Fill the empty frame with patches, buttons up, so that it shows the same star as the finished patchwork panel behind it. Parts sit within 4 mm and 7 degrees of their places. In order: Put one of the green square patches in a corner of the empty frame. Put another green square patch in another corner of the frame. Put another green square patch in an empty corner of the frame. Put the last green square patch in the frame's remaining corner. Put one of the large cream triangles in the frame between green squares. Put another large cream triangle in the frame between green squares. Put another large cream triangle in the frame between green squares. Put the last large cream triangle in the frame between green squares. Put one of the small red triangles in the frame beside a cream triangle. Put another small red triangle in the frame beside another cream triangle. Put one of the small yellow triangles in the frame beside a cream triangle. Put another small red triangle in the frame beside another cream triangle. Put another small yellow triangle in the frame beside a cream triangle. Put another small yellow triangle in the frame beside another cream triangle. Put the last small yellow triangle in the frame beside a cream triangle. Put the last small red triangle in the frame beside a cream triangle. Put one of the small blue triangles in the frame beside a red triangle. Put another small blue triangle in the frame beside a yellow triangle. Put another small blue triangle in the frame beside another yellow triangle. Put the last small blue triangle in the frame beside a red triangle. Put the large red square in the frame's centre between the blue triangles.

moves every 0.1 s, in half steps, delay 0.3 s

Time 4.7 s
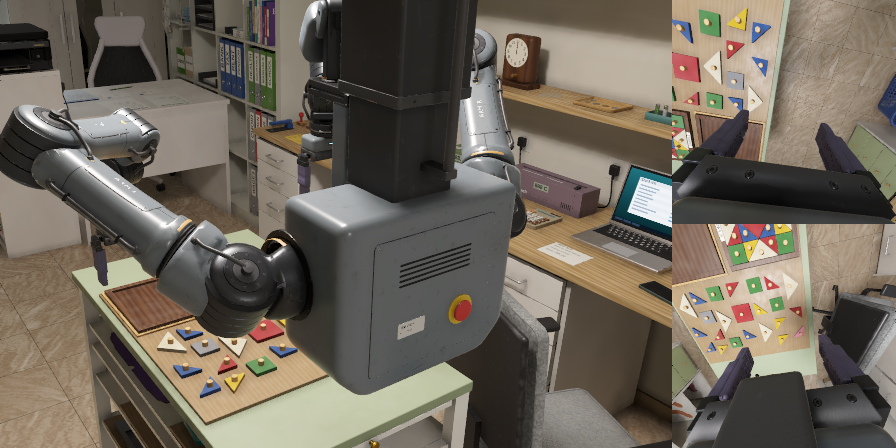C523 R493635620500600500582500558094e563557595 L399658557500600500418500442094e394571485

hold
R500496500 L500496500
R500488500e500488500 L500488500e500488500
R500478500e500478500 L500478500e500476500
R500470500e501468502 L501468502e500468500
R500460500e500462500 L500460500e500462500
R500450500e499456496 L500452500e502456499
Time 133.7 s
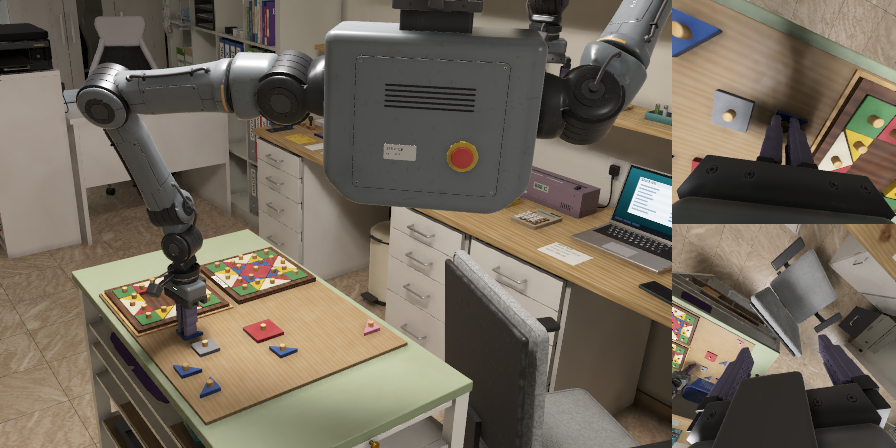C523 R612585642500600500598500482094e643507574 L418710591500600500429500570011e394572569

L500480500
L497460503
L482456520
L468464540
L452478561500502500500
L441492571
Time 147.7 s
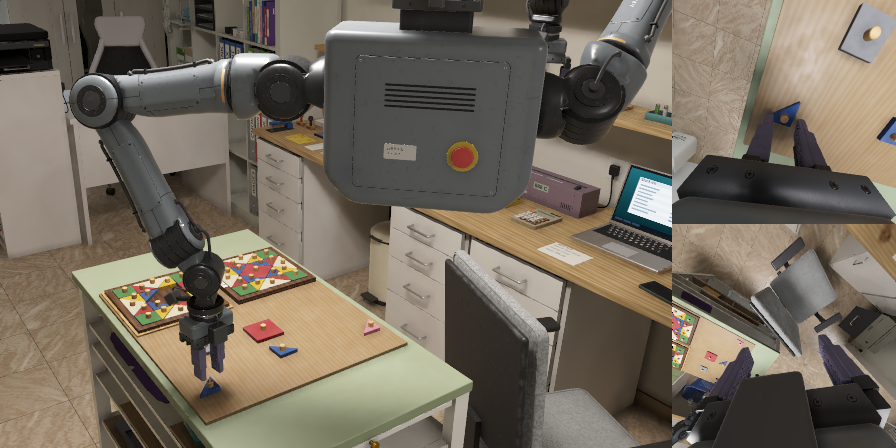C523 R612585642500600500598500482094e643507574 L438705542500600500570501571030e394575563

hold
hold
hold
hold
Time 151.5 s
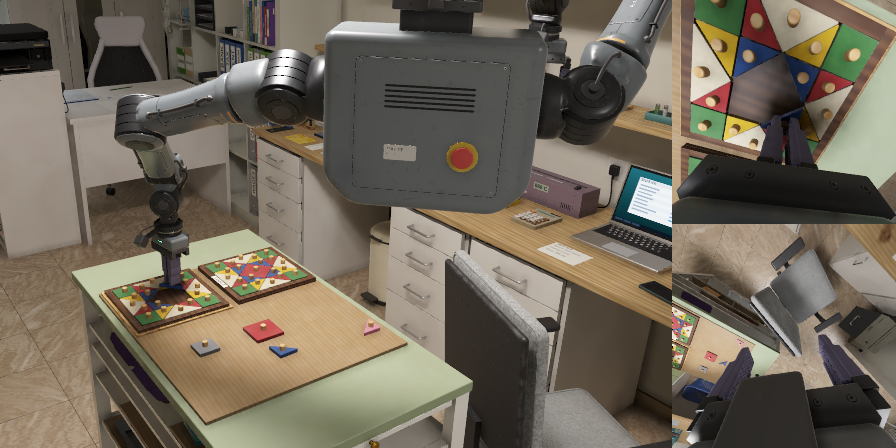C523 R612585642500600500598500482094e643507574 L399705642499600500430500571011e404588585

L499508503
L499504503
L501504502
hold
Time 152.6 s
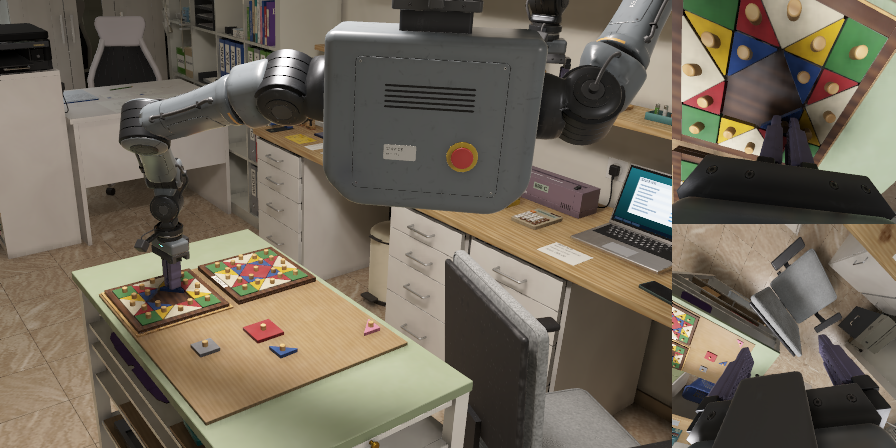C523 R612585642500600500598500482094e643507574 L399709643500600500429500571021e405591587

L508460493
L526464477
L545478460500500500512
L559492446
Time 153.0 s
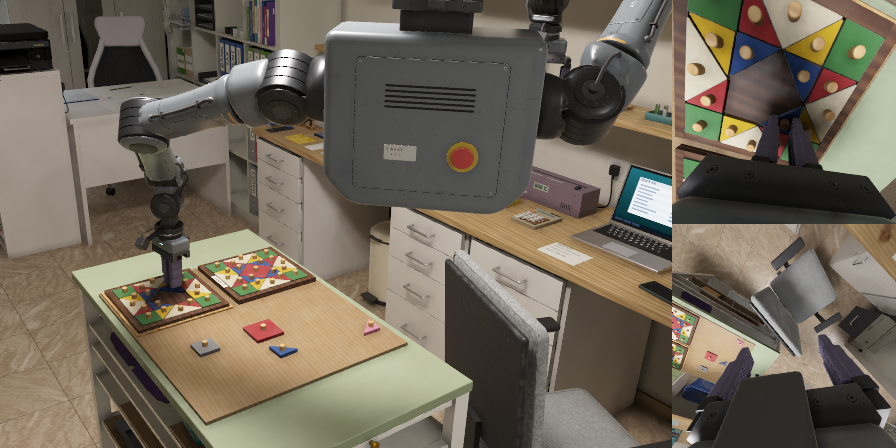C523 R612585642500600500598500482094e643507574 L399705642499600500429500571018e403587585

L567500438
L571500434
L573500434
L571502434
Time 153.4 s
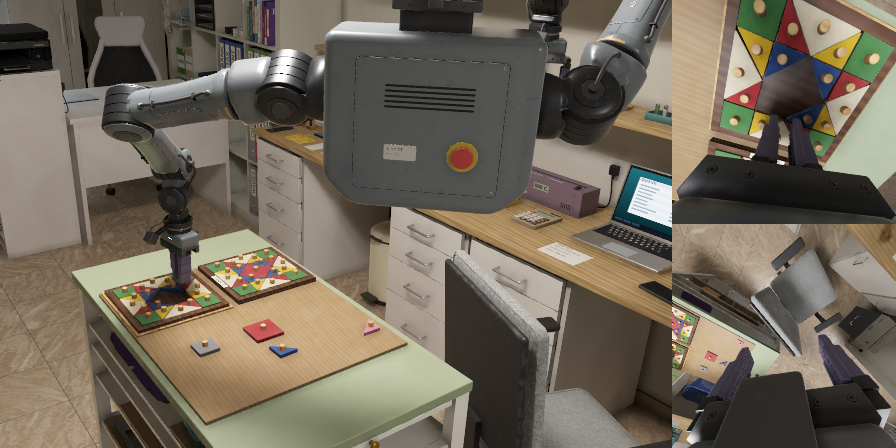C523 R612585642500600500598500482094e643507574 L410701632499600500429500571022e399581578

L571502434
L573500432
L573500434
L573500434
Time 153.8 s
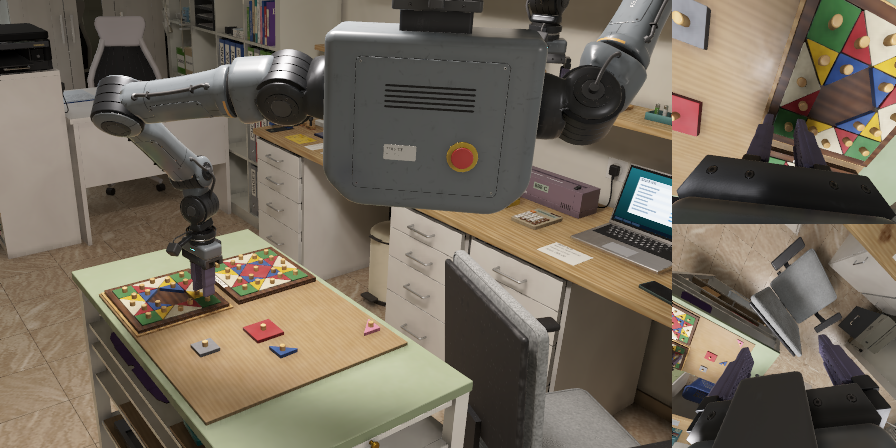C523 R612585642500600500598500482094e643507574 L426701618499600500429500571030e397578575

L573500434
L573502434e503514507
L571502434e507524508
L572500436e508532505
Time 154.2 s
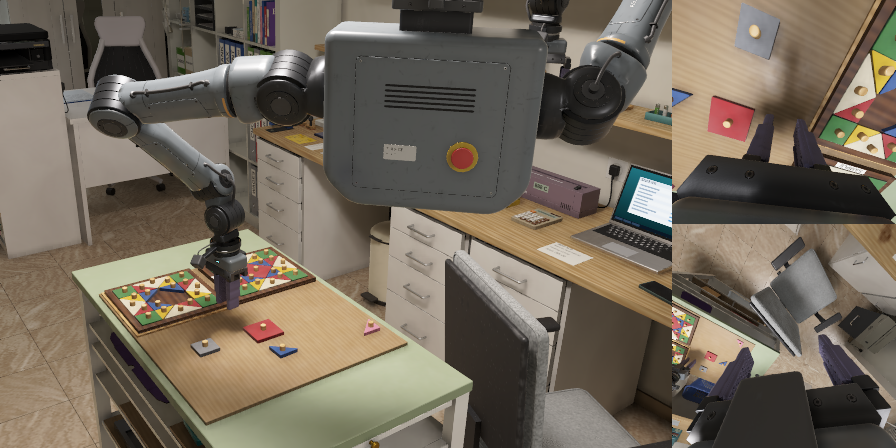C523 R612585642500600500598500482094e643507574 L443701603499600500429500571030e397579574

L571502433
L568500438
L560506443500500500500
L549516454
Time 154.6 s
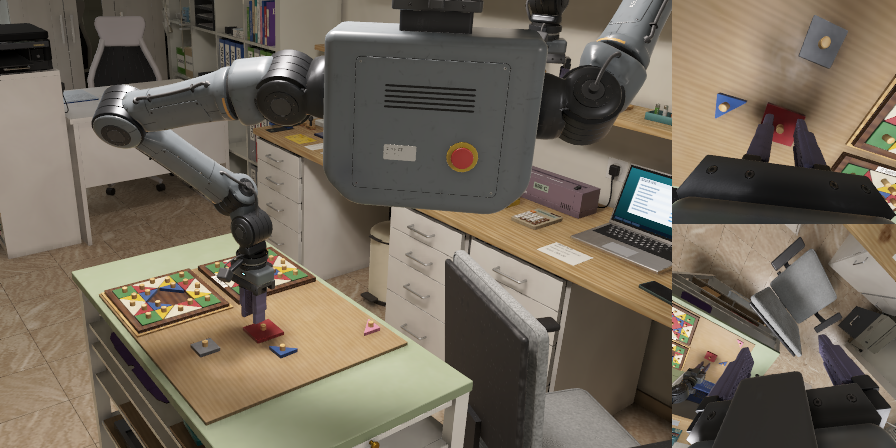C523 R612585642500600500598500482094e643507574 L459701588499600500429500571030e399586575

L534516470
L515508488
hold
hold
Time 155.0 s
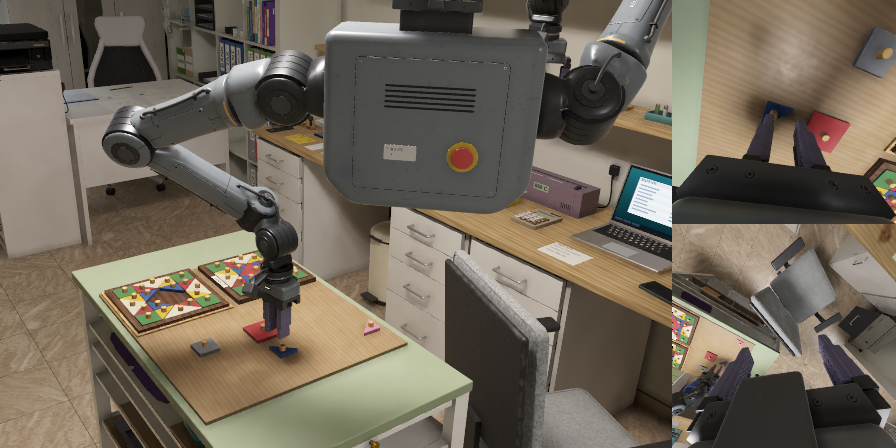C523 R612585642500600500598500482094e643507574 L471703576499600500429500571030e403596576

hold
L498524501
L498544501500500500470
L499534498
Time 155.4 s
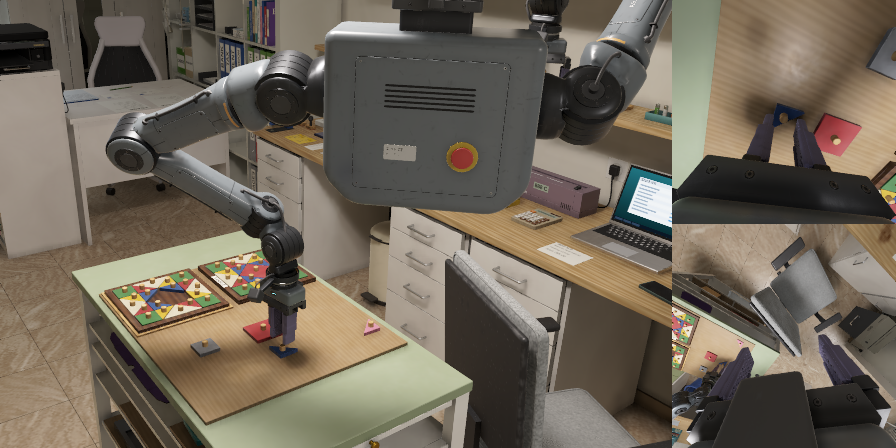C523 R612585642500600500598500482094e643507574 L472704575499600500429500571030e403596576

L500514500
hold
hold
hold
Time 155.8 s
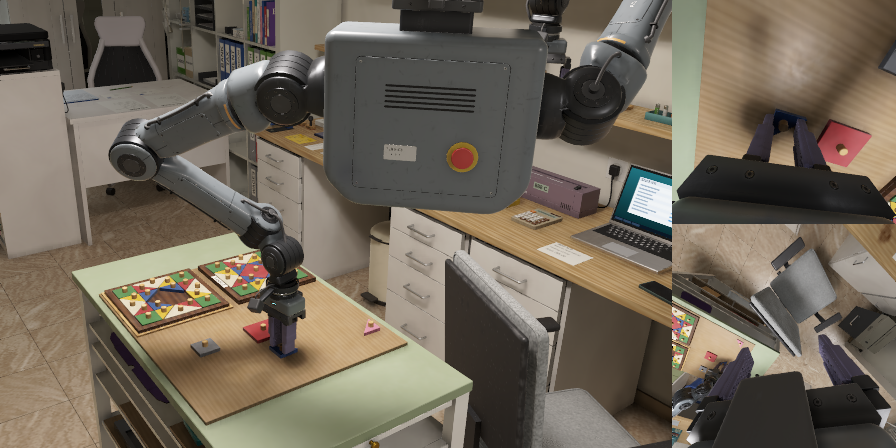C523 R612585642500600500598500482094e643507574 L472710575499600500429500571022e404599575

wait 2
L500480500500498500500
L498460501500494500500
L485456512500482500500
L472464523500472500500
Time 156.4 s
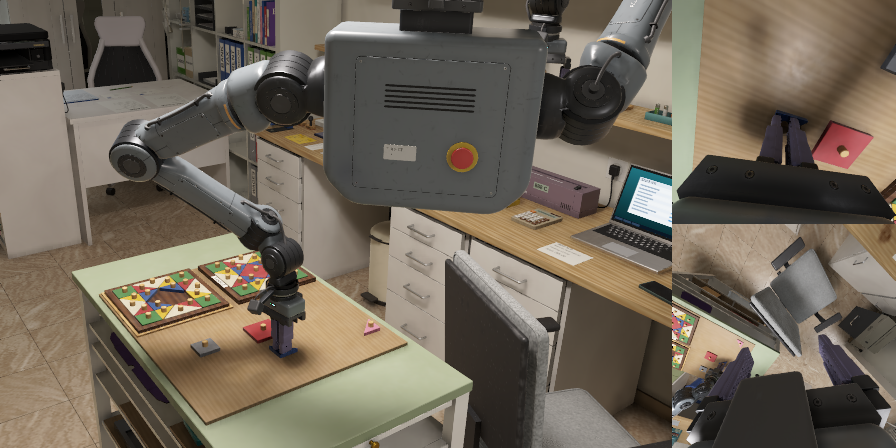C523 R612585642500600500598500482094e643507574 L472710575499600500429500570011e404599575

L460480535500466500500
L452494542500464500500
L445500547500464500500
L443500547500464500500
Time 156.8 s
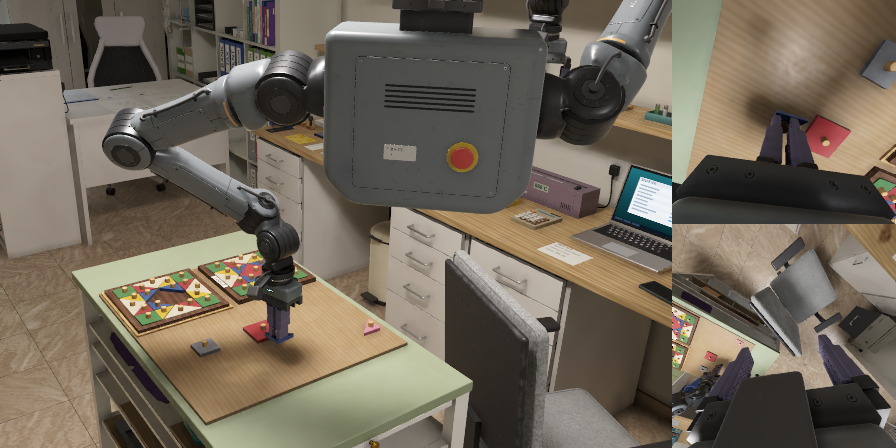C523 R612585642500600500598500482094e643507574 L468701579500600500419500558011e400590575

L443500547500464500500
L443500547500466500500
L443500547502466499500
L445500547500464500500
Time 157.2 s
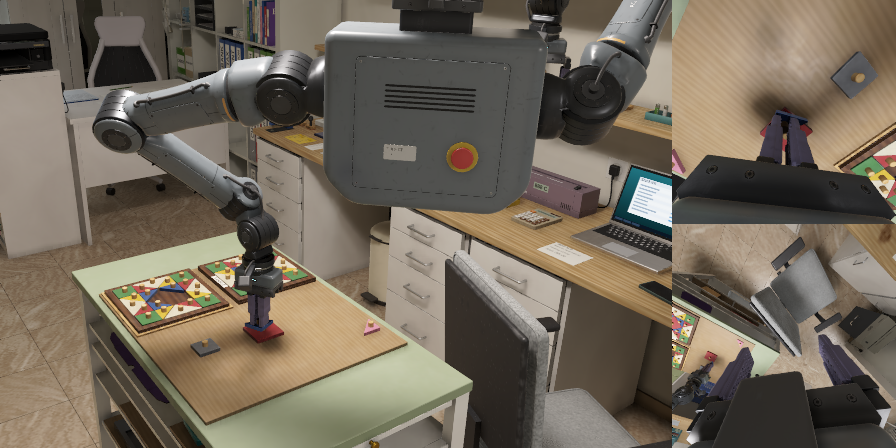C523 R612585642500600500598500482094e643507574 L455701589500600500406500533011e397583574

L443498547501464502500
L444498549501466502500
L443500547500466500500
L443500547500464500500
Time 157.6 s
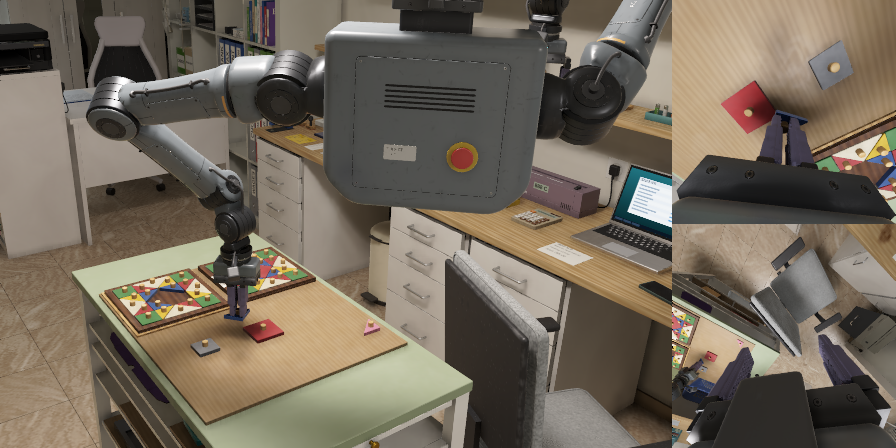C523 R612585642500600500598500482094e643507574 L443701600500600500400500506011e396578573

L445500547500464500500
L445500547502466499500
L443500547500466500500
L443500547501464502500
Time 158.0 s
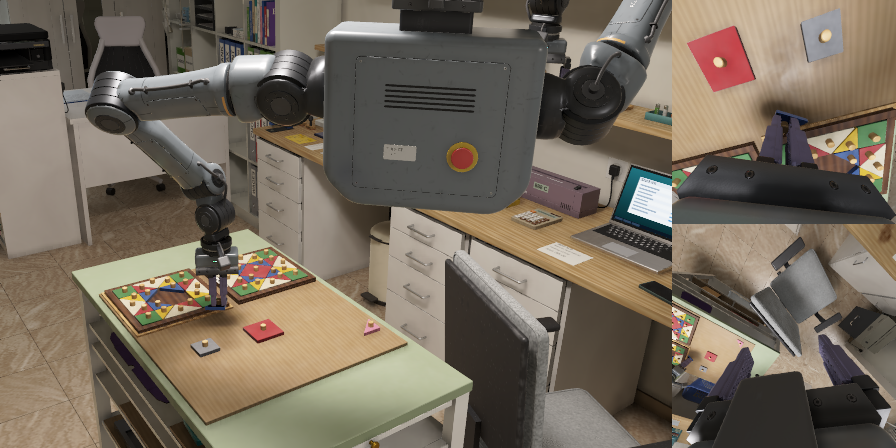C523 R612585642500600500598500482094e643507574 L430701611500600500402500479011e396576573

L447500546501464502500
L449500541500466500500
L458502537500468500500
L468508527500472500500
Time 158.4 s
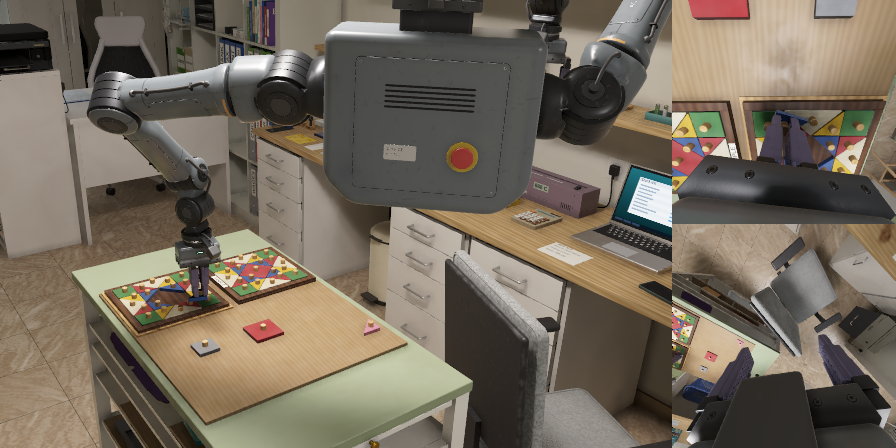C523 R612585642500600500598500482094e643507574 L417701621499600500412499453011e397577575

L480520516501482502500
L493528505501492502500
L500520500
hold
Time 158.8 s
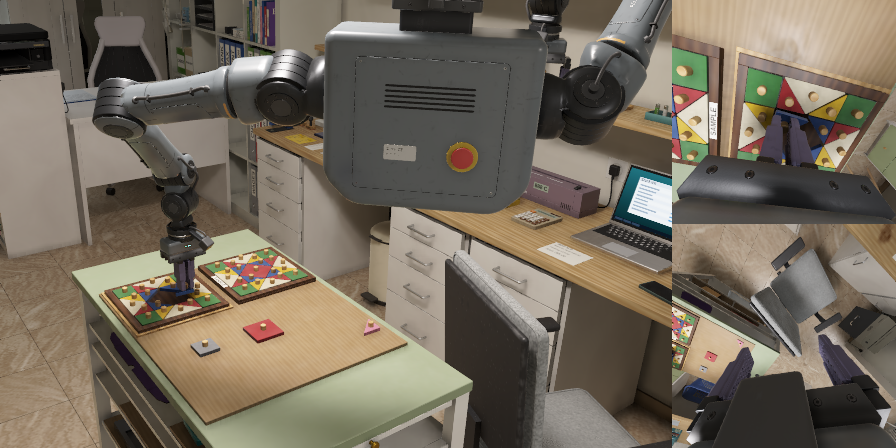C523 R612585642500600500598500482094e643507574 L409702628500600500425500434011e398581577

L498500501
hold
L500502500
L502510499499498498500
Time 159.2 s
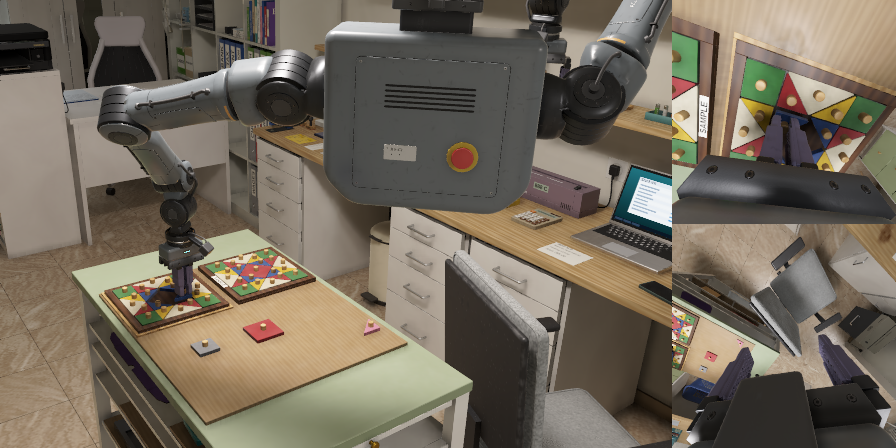C523 R612585642500600500598500482094e643507574 L408705629499600500426499432011e399583577

L504518499e505506509
L504514499
L503506503
L502506499
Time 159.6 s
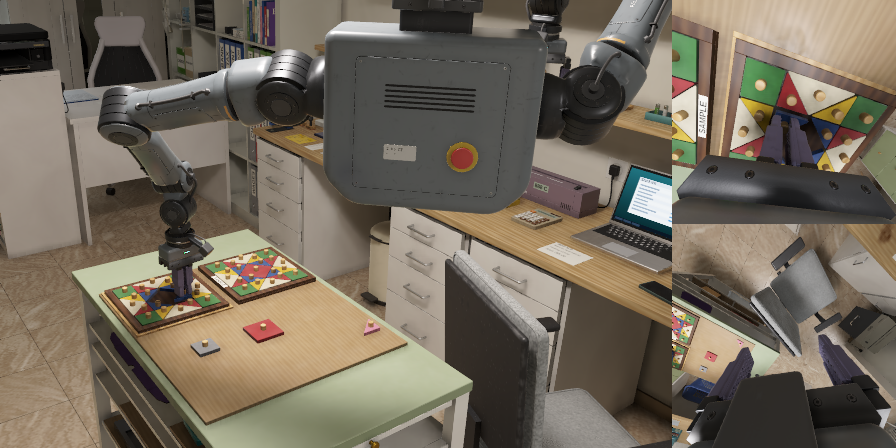C523 R612585642500600500598500482094e643506574 L409707629500600499427499432011e399584578

L502506499
hold
hold
L500502500500500500510
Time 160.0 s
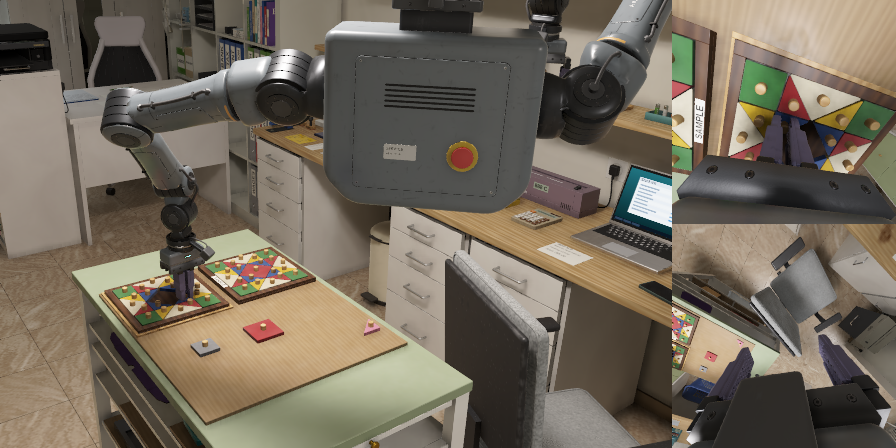C523 R612585642500600500598500482094e643506574 L409709629500600500427500432011e400585579

L500502500500500500507
hold
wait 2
L497502499
L497490499
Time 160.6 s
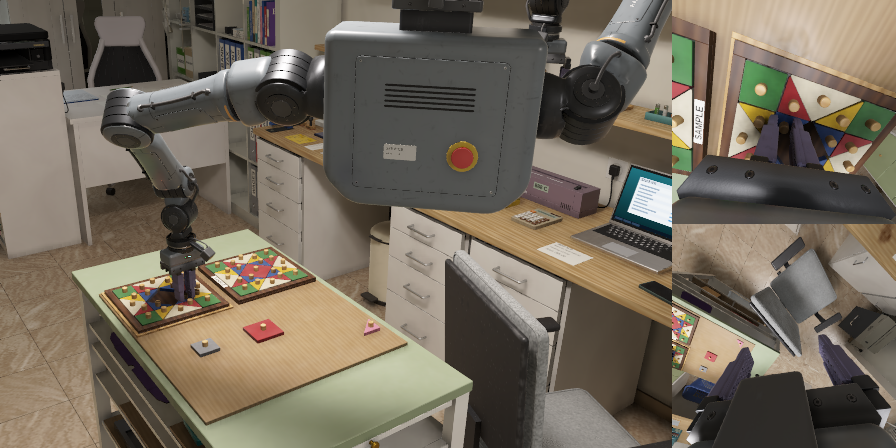C523 R612585642500600500598500482094e643506574 L409709629500600500427500432018e400585579

L497472499
L511460494501506502500
L533464481500516500500
L557478465500520500512
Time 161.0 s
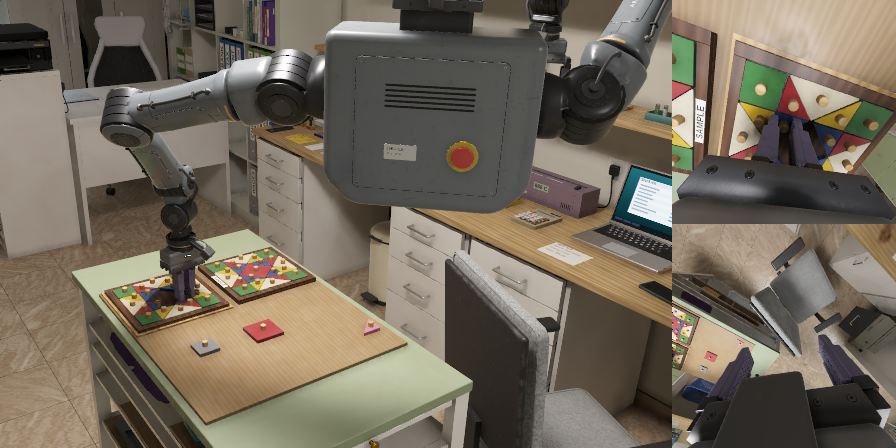C523 R612585642500600500598500482094e643506574 L409706628500600500427500432018e399583578

L572492453500522500500
L584498445500522500500
L589500443500520500500
L591502442499520498500
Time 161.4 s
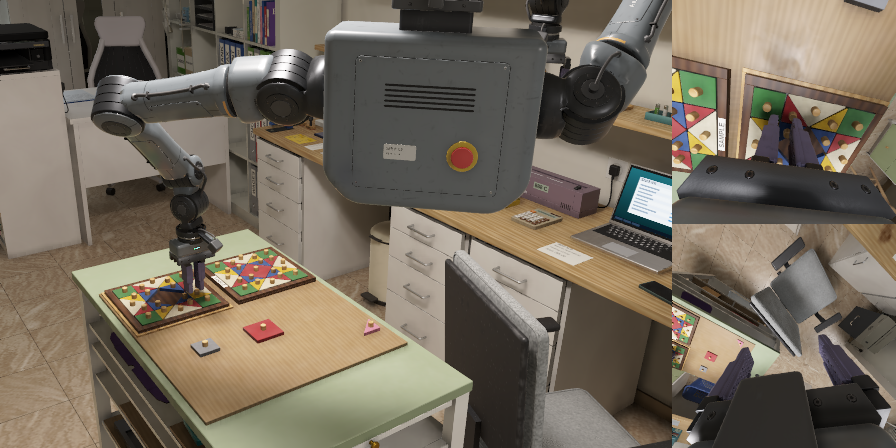C523 R612585642500600500598500482094e643506574 L420701622499600500418499443018e397578575

L591502442499522498500
L589500443500522500500
L586500446500522500500
L578506451500520500500
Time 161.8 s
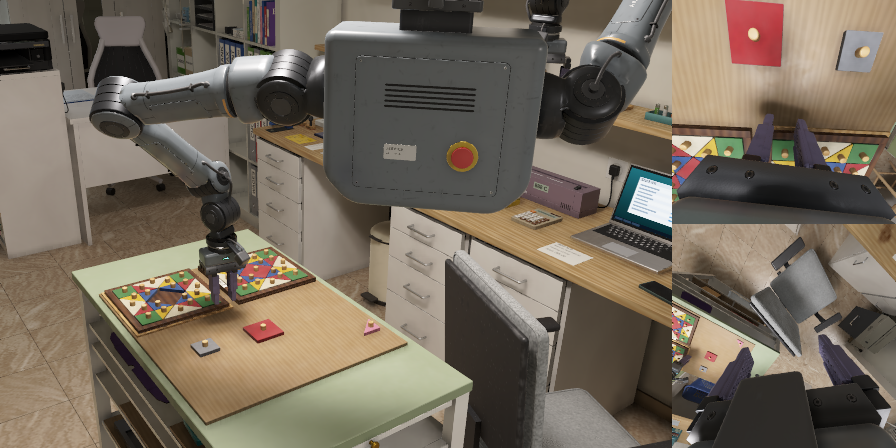C523 R612585642500600500598500482094e643506574 L441701608500600500410500457030e397580575

L562516460500518500500
L539518474497514499500
L517508489
L502500499500500500500
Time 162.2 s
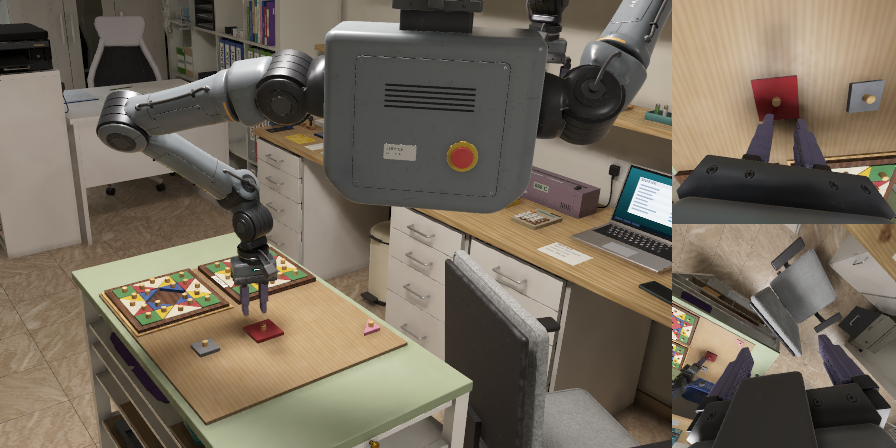C523 R612585642500600500598500482094e643506574 L458702598499600501404500472030e400588576

hold
hold
L498524501
L498546501500500500470
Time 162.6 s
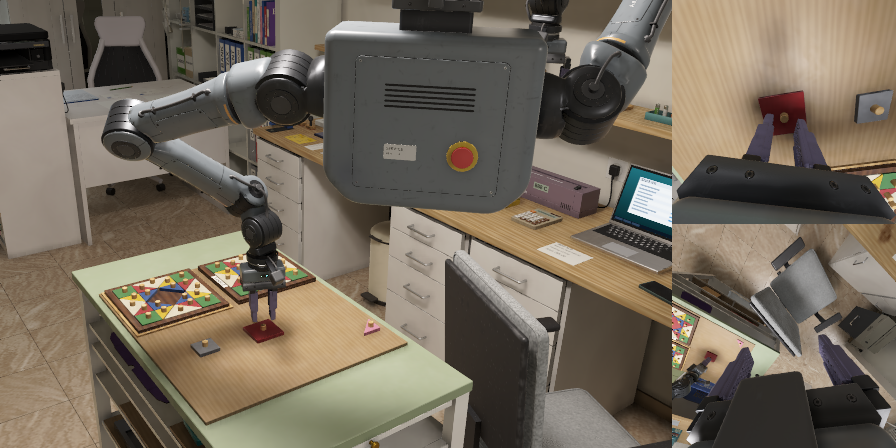C523 R612585642500600500598500482094e643506574 L460703596500600500403500474030e401590577

L502536499e509518507
L500514500
hold
hold
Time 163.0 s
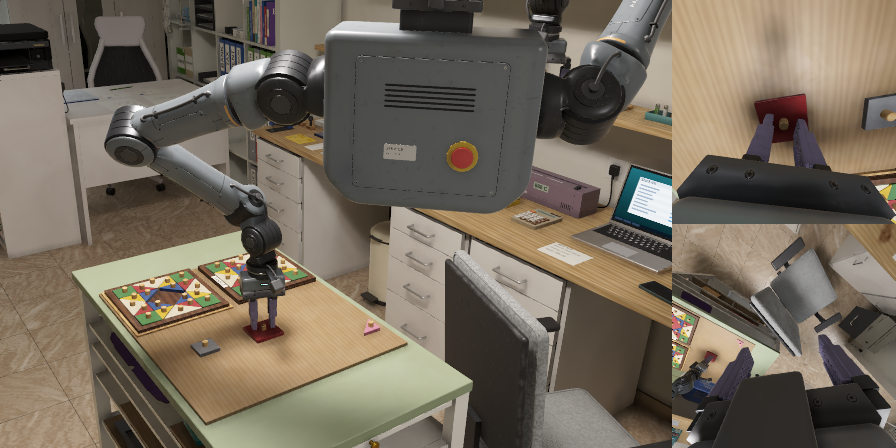C523 R612585642500600500598500482094e643507574 L460710596500600499403500474030e402593577

hold
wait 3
L500480500500502500500
L496460501500504500500
L477456513500514500500
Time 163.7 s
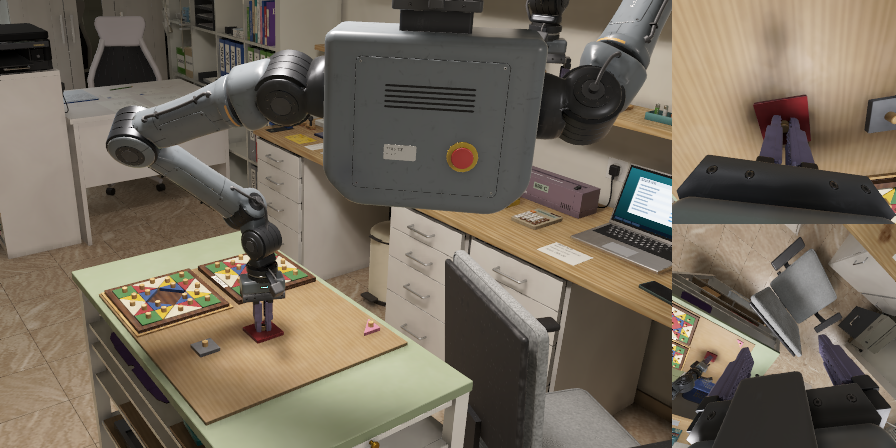C523 R612585642500600500598500482094e643507574 L460710596500600500403500474011e402593578

L456462525500524500500
L434478536500528500500
L420494543500528500500
L412500550500528500500
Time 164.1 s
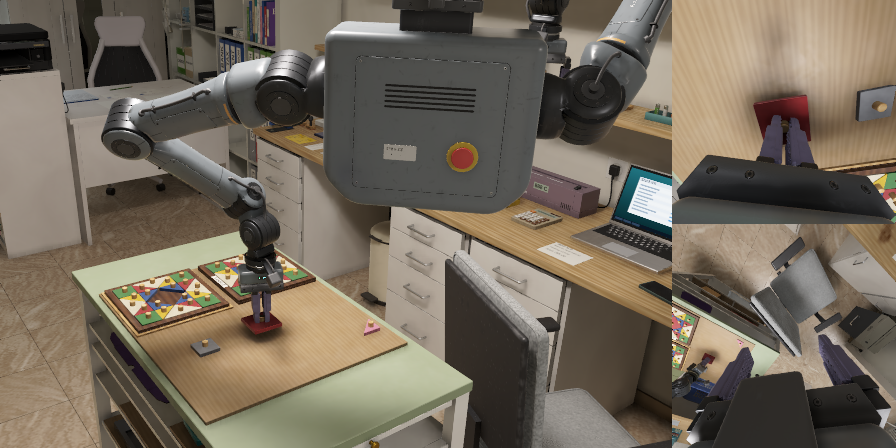C523 R612585642500600500598500482094e643507574 L456703598500600500402500482011e399585576

L408500552500528500500
L406498551500528500500
L408498550500528500500
L408500552501528502500
